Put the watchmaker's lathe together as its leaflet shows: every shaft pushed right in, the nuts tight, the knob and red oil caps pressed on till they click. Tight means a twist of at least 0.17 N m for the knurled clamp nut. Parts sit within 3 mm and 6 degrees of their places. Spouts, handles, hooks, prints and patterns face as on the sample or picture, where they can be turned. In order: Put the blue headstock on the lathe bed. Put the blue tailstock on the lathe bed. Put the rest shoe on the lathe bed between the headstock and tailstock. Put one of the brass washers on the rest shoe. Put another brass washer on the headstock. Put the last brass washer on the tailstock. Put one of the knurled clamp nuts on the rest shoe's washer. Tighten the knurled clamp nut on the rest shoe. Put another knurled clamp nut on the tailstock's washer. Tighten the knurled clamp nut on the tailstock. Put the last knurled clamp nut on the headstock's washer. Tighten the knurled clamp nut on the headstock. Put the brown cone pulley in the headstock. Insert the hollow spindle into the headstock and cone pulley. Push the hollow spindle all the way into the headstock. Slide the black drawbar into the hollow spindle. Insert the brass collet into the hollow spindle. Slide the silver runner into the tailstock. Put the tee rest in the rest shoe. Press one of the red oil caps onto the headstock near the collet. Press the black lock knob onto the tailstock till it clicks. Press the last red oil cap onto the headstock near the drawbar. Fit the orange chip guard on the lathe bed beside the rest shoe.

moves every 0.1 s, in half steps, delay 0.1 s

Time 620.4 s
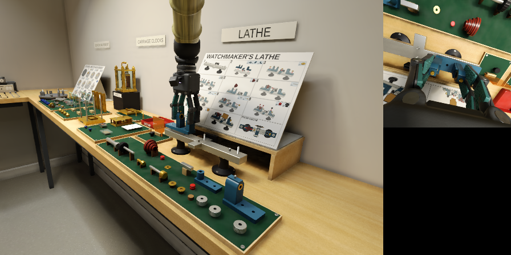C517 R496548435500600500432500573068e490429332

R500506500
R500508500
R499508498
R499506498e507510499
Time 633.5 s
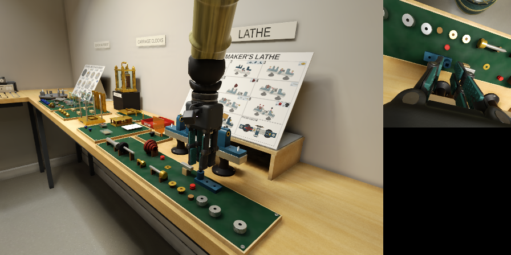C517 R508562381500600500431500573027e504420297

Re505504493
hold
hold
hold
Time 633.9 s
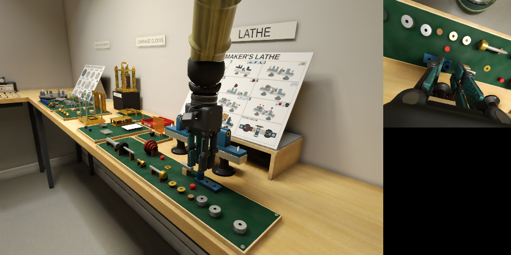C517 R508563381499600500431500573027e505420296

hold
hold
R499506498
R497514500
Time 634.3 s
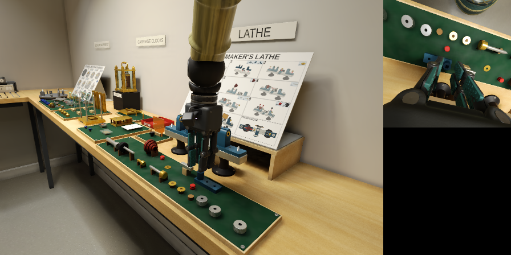C517 R508563381500600500431500573027e505420296

R497522500
R498526501
R500522500
R500514500
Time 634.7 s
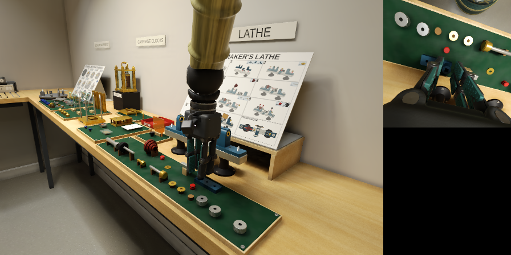C517 R507568381499600500431500573027e505422299

R500508500
R500504500502500499473
hold
hold
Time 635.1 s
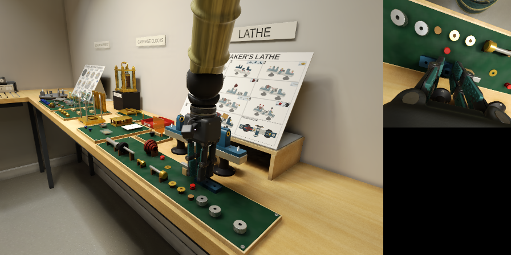C517 R508570381500600500431500573017e505423300

hold
R497498500
R498488501
R500476503500496500500
R498460507500488500500e505494478
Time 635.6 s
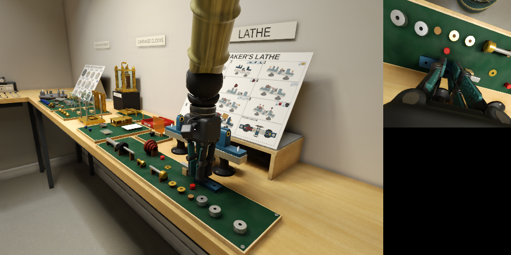C517 R508569381500600500431500573016e505423300

R495450517498476501500
R495442529498460501500
R494436538500446500500
R491430543500438500500e508504484
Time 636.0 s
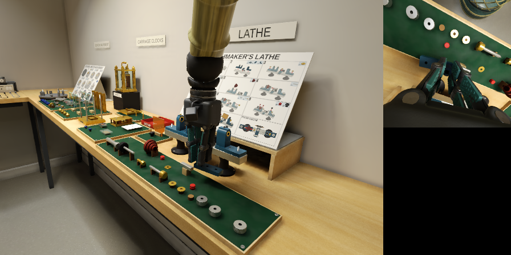C517 R507559385499600500419500559016e506421295

R491428543500438500500e508506488
R492432542500440500500e507506492
R493438539500444500500e506506498
R493454533500452500500e504508502
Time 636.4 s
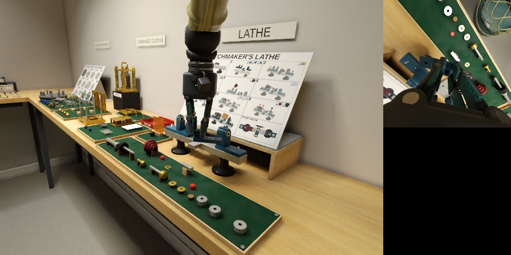C517 R506543394500600500401500515016e507422292

R495470529500460500500e503510507
R494488531500458500500e507518515
R495502535500452500500e509526521
R494524538500446500500
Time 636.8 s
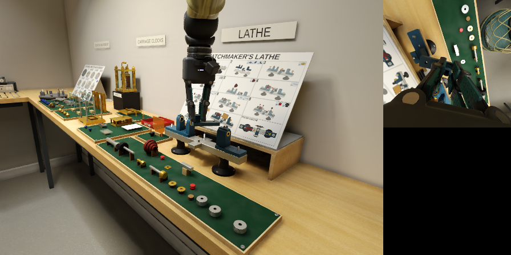C517 R505536401499600500402499480016e509425294

R493540539500444500500
R493544533500452500500
R496538527502462499500
R495528517503472500500e510528515
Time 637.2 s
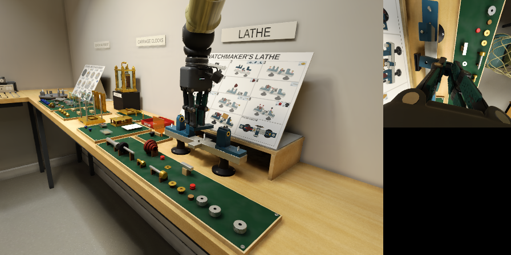C517 R503543409499600499417499444016e511433302

R496516511503482500500e508520507
R498508507e504510505
R497504502500496500500e501506504
R498500501
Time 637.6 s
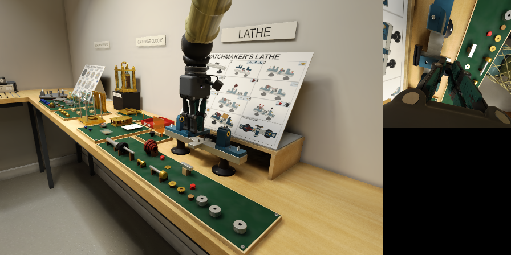C517 R503548412499600500427500432016e512438304

hold
hold
hold
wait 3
R500500500500502500500
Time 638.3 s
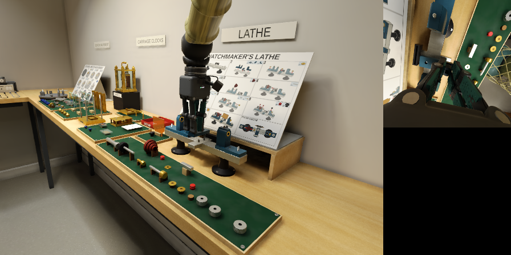C517 R503548412499600500427499431016e512438305

R500502500500504500500
R501506502500504500500
R500508500
R500508500
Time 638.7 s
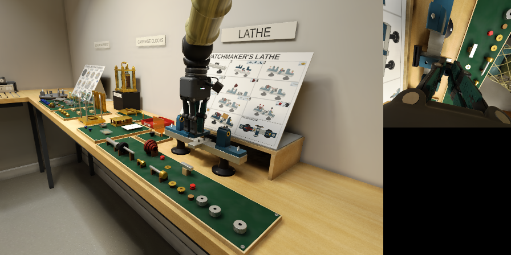C517 R503549412499600500426499433016e512438305

R498508501
R498508501
R499508498
R499508498
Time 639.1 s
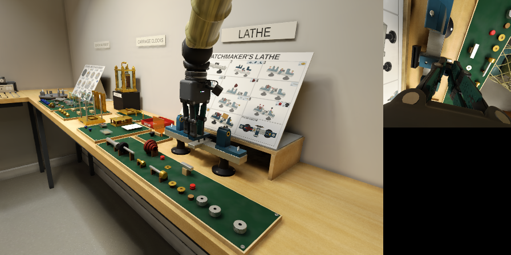C517 R503551412499600500426499433016e512439306

R500510500
R498510501
R498508501
R500508500
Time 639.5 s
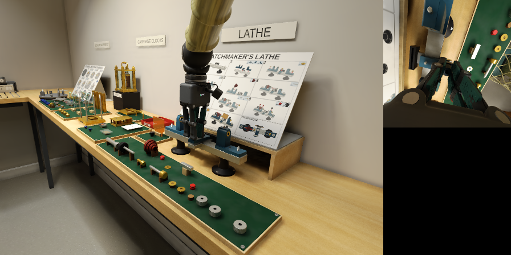C517 R503554412499600500426499433016e512440306

R500508500
R500506500
hold
hold
R500500500
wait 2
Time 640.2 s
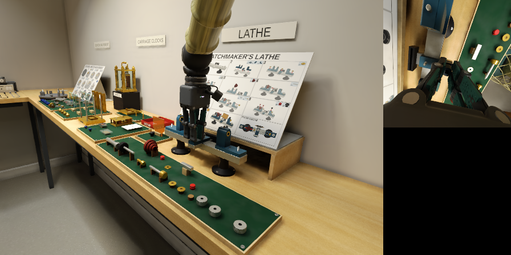C517 R503555412499600500426499433016e512440307

hold
R498500501500500500512
hold
hold
hold
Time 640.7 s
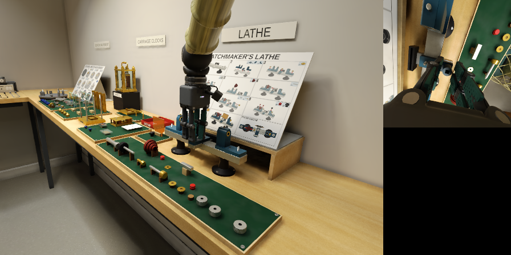C517 R503555412499600500426499433028e512440307

R500496500
R500488500
R499480496501502502500
R496472488503506500500
R496472475507514499500
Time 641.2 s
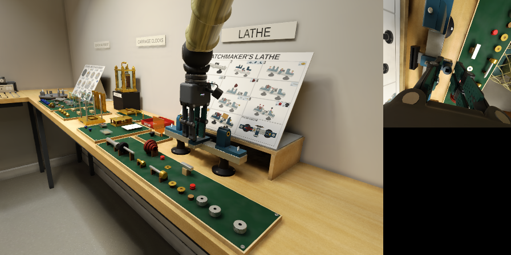C517 R503553412499600500425499433028e512439306

R493484457516524500500
R490500439522530503500e518476414
R488512430527534504500e519480405
R488522425526538507500e514480409
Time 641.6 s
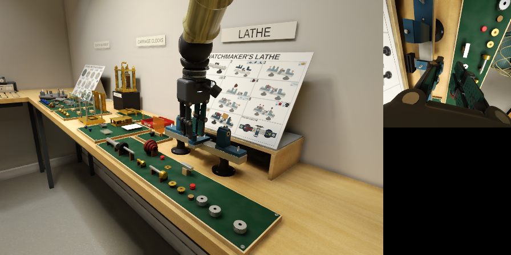C517 R502549403500599512415506447028e514433293

R486532419527542509500e510482410
R485538417529542510500e508486414
R485536420527538514500e507494423
R487532429524534514500e511506424
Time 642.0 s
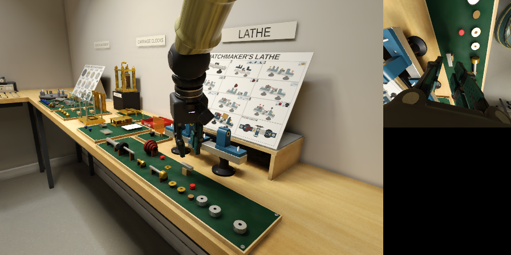C517 R499556386501594533403509477028e516429273

R489528445520526512500
R492522461513518510500
R494514474508514507500
R495508484505508503500
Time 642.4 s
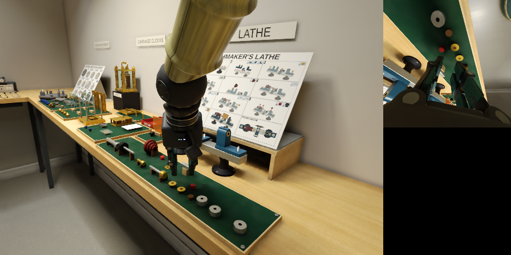C517 R496562373501588547400502498028e520434257

R497504493504504502500
R499502496501502502500
hold
hold
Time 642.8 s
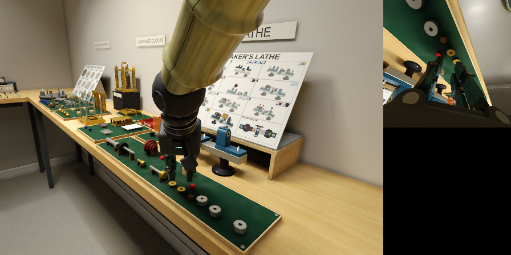C517 R496564370501587550400500503028e522439251

hold
hold
hold
R498510501
R498522501
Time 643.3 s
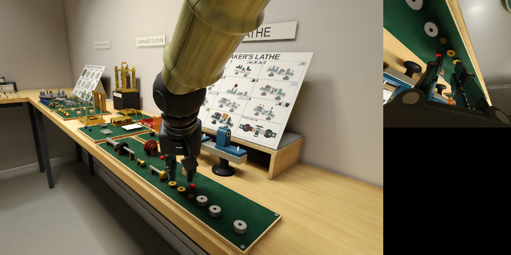C517 R496564370501587550400500503028e522439251

R500526500
R502524499
R500516500
R498508501
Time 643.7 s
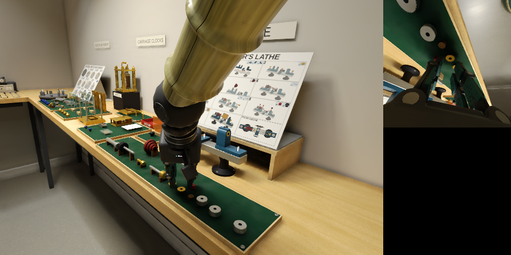C517 R496569370501587550400500503028e524443253

hold
R500500500
R500500500502500499488
hold
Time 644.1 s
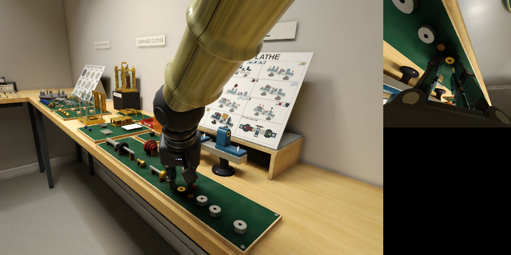C517 R496570371501587550400500503028e524444253

hold
hold
R498496501
R500488503500502500496
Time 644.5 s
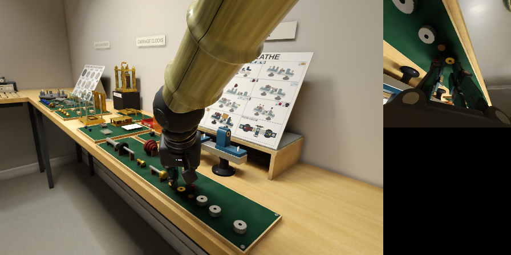C517 R496570371501586550400500503019e525445252

R502478509498504501500
R509468531498508501500
R515460554497514500500
R522454575497520500500
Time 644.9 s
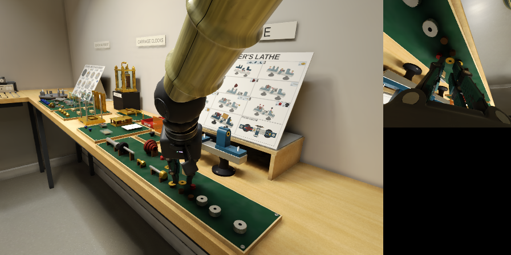C517 R497565373502587550400499506019e523441254

R527452586499524498500
R529452587499526498500
R528452590500526500500
R528452590502526499500
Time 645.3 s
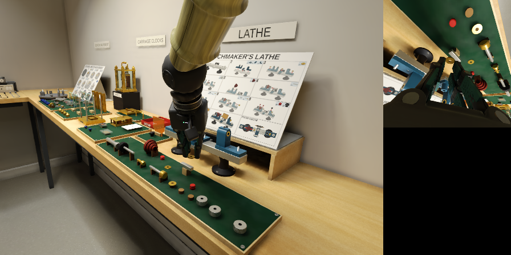C517 R503555391511588547403500523019e519433270

R527456588502526499500
R525472580502522499500e481494566
R523490571502520499500e486506562
R520506561503518498500e489512560
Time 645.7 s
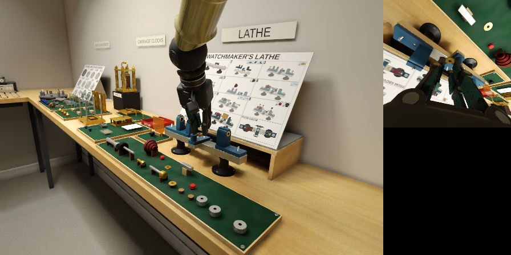C517 R509547410519588544409500541019e514429286

R516516552503514498500
R510516535502510499500
R506512521502506499500
R503506510502504499500
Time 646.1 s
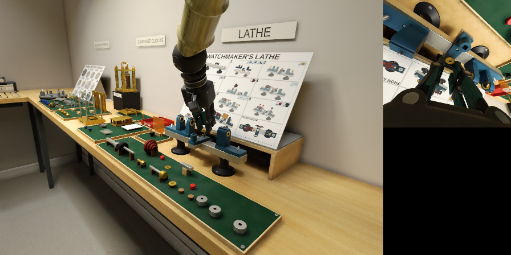C517 R513549421525587542414500551019e511432298

R502504506
hold
hold
hold
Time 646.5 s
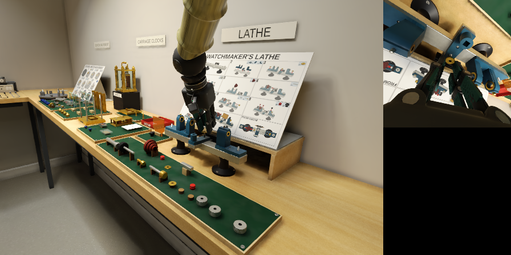C517 R514550423526587542415500553019e511433300

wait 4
R500500500
R500504500
R500508500
R500510500
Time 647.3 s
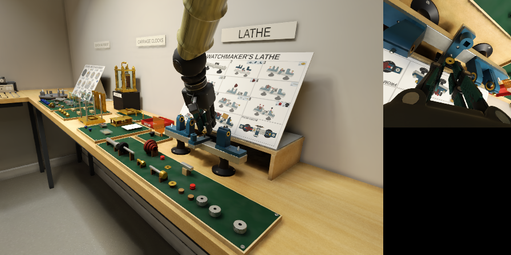C517 R514551423526587542415500553019e511433300

R500510500
R498510501
R497510500
R499512498
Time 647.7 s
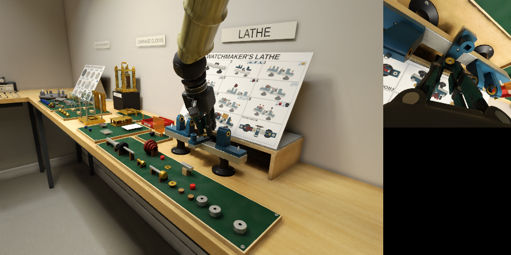C517 R514553423526587543415500553019e511434301

R500508500
R500500500
hold
hold
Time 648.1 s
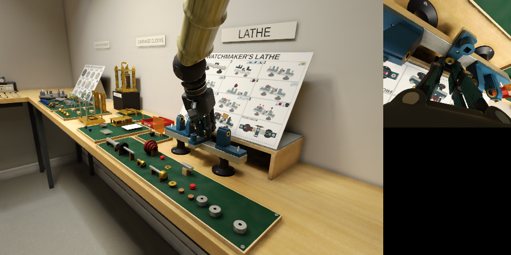C517 R514554423526587543415500553019e511434302

hold
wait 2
R498500501500500500510
R498500501500500500507
hold
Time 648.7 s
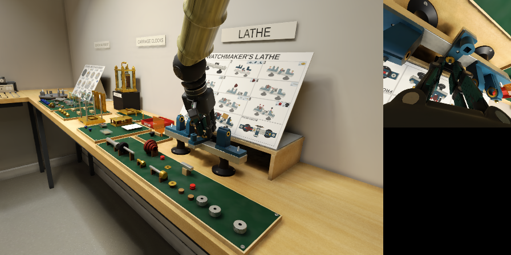C517 R514554423526587542415500553028e511434302

R500500500
R500498500
R500490500
R499480498
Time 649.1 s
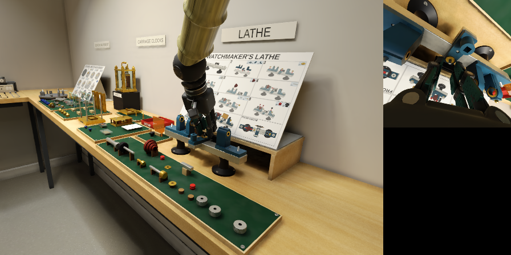C517 R514554423526587542415500553026e511434302

R492472486498502504500
R485468468493504508500
R476476445487508513500e504482461
R467488424481512518497e509488454
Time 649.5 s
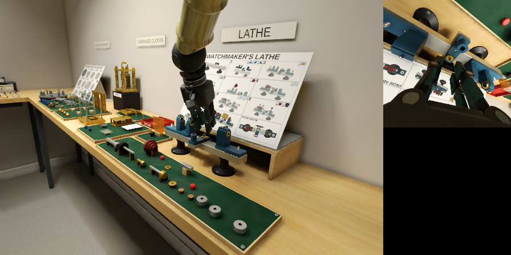C517 R512548418523589539416498555026e511430298

R463502419478512517500e510494458
R465516421478512517500
R466532422478512517500
R465544421478512517500e512512480
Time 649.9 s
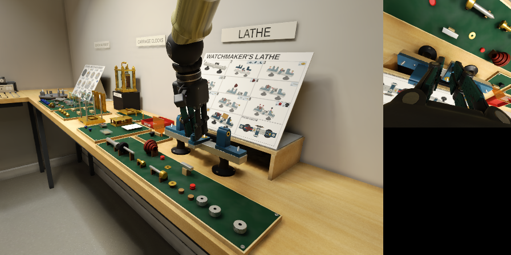C517 R504549401514596523422496562023e513428289

R463552419478512515500e514520486
R465554421478512515500e516522488
R470546434482512512500e512518496
R477538449485510510500e509516498
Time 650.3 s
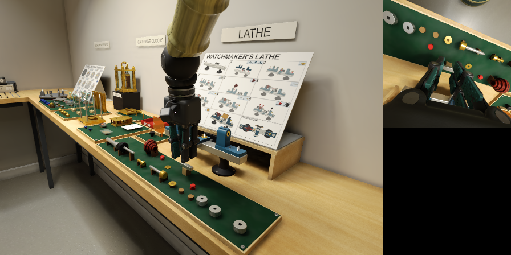C517 R496560384504600508428498570023e515432285

R484528467489506506500
R490518478493502503500
R494508487495502504500
R495504494
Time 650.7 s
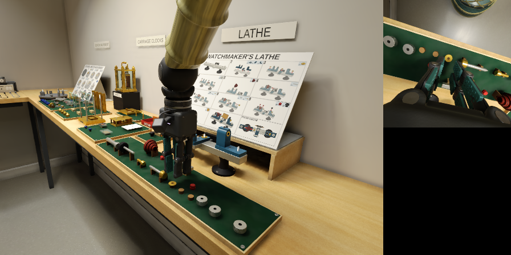C517 R493566377500600501431500572023e516434285

hold
hold
R500500500
hold
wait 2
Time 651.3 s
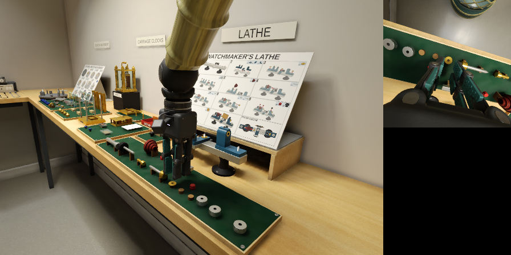C517 R493566376499600500431499573023e517434284

R500510500499500498500
R500522500
R500526500
R500522500e506516508
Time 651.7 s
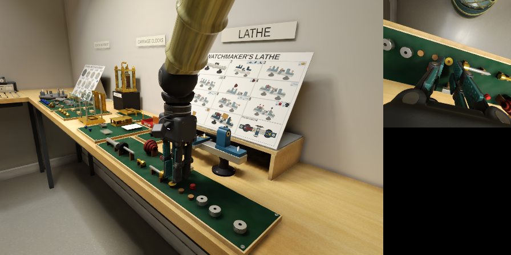C517 R493569376500600500431500573023e517435286

R499516498
R500508500
hold
R498500501
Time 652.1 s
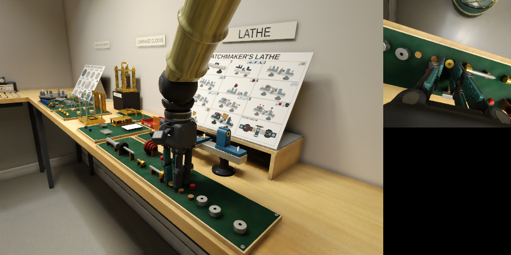C517 R493572376500600500431500573023e518437288

R499500498500500500493
hold
hold
hold
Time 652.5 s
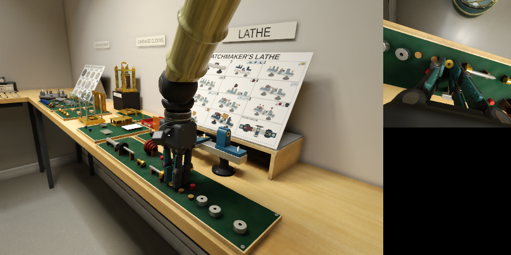C517 R493572376500600500431500573019e518437287

R498498501500500500496
R498488501
R500474503
R499462511
R497454525e491484502
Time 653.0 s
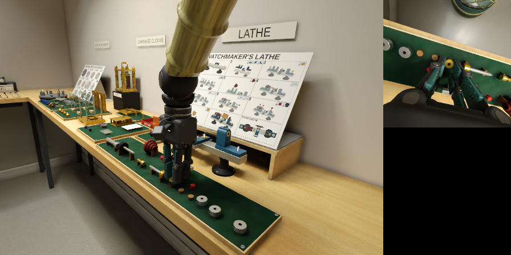C517 R493568377500600500432500573019e517436286

R494452553e488488523
R491450579e482492545
R490454593e478494559
R489454596e476496563
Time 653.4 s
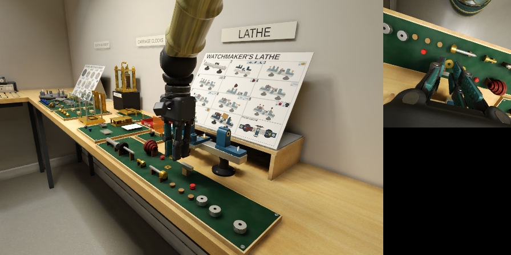C517 R492558390500600499431500573019e514433291

R489454596e474500564
R489454596e473500562
R489454596e472502564
R489456596e472506564
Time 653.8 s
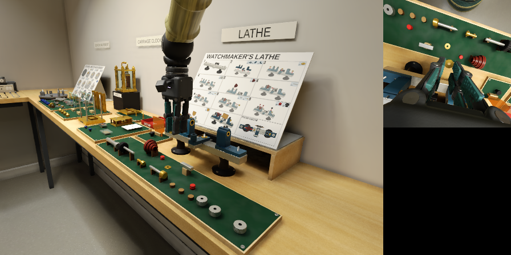C517 R490547411500600499431500573019e509432306

R491460594e470508565
R490464593e467510565
R490480587e467518565
R491492579e470524562
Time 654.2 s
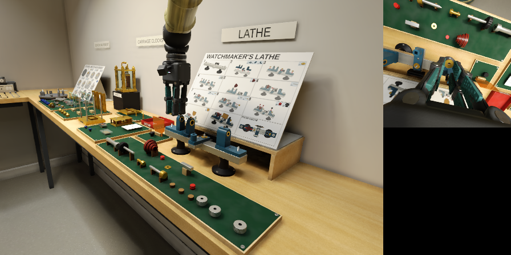C517 R488539432499600499431500573019e502434320

R492500570e474524554
R495504558e477524549
R496516539
R496530524
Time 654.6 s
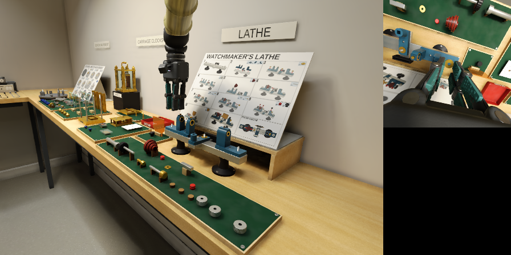C517 R487539446499600499431500573019e496440333

R498544517
R500552516
R497544512e501530517
R498528507
